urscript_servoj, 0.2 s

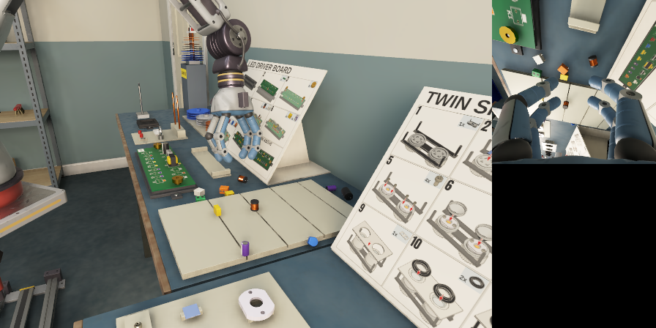R joints 48 31 108 -22 46 1, 599 -430 87, -22 -15 -96, 82 -56 -11, 46, tips 18 -31 146, 18 31 146, -18 30 146, -18 -31 146. Torso joints 361. Base. Camera -45 -692 339, 87 32 -37, 35 -94 0
servoj([0.8345, 0.5378, 1.8807, -0.3773, 0.8033, 0.0228])
rq_move(163)
set_thumb([0.018, -0.031, 0.146])
set_index([0.018, 0.031, 0.146])
set_middle([-0.018, 0.030, 0.146])
set_ring([-0.018, -0.031, 0.146])
set_torso([0.361])
set_base([0.000, 0.000, 0.0000])

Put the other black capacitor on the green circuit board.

servoj([0.9534, 0.5771, 1.7962, -0.3095, 0.7553, -0.3201])
rq_move(164)
set_base([0.000, 0.000, -0.0001])
